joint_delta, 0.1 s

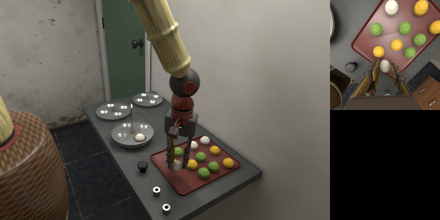R joints 29 22 38 94 0 27 -61, 492 -252 830, 0 0 -100, 54 -84 0, 30. Torso joints 244. Base. Camera 87 -620 1323, 59 64 -49, 75 -66 4

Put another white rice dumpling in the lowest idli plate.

R455457510545499489603498 B500500500
